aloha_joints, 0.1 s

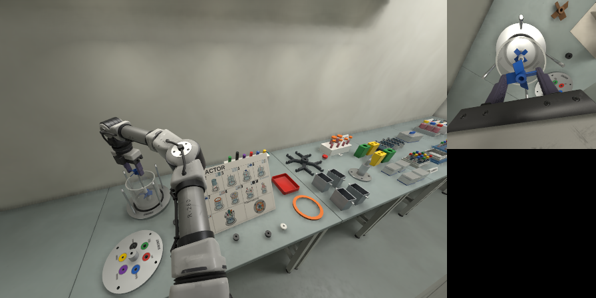R joints 13 103 -99 59 -76 90 83, 873 176 226, 1 -3 -100, -62 -78 1, 59. Torso joints 685. Base. Camera 253 -30 695, 78 -28 -56, -34 -94 0
[0.230, 1.804, -1.724, 1.030, -1.324, 1.573, 1.449, 0.53, 0.685, 0.000, 0.000, 0.000]

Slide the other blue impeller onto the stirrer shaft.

[0.233, 1.790, -1.733, 1.034, -1.334, 1.556, 1.449, 0.44, 0.685, 0.000, 0.000, 0.000]
